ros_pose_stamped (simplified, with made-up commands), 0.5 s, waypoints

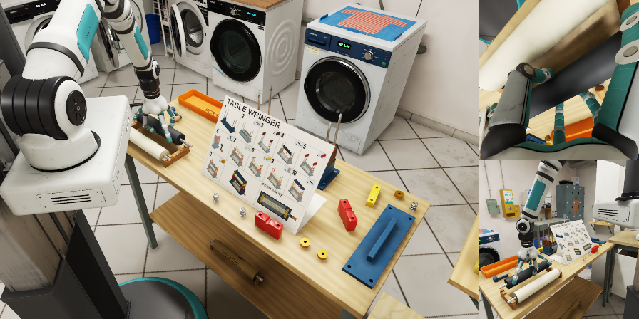R 175 546 66, 0 0 -100, 75 66 0, 57, tips 0 -27 146, 110 -36 130, 24 34 150, -24 34 150, -112 -36 129. Base. Camera 359 -593 879, 9 74 -67, 99 -13 -1
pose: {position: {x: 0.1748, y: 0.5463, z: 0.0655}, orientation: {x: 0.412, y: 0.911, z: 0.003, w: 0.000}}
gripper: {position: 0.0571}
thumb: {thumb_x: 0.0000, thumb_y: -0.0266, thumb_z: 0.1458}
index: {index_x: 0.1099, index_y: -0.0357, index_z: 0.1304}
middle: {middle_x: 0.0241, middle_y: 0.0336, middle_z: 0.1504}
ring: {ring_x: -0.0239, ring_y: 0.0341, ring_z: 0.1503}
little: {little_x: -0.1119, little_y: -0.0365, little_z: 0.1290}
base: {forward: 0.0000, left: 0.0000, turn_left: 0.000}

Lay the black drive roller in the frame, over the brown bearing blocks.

pose: {position: {x: 0.2660, y: 0.4459, z: 0.2206}, orientation: {x: 0.474, y: 0.880, z: 0.002, w: 0.001}}
gripper: {position: 0.0428}
thumb: {thumb_x: 0.0000, thumb_y: -0.0163, thumb_z: 0.1408}
index: {index_x: 0.1115, index_y: -0.0363, index_z: 0.1288}
middle: {middle_x: 0.0183, middle_y: 0.0256, middle_z: 0.1480}
ring: {ring_x: -0.0180, ring_y: 0.0245, ring_z: 0.1473}
little: {little_x: -0.1111, little_y: -0.0366, little_z: 0.1292}
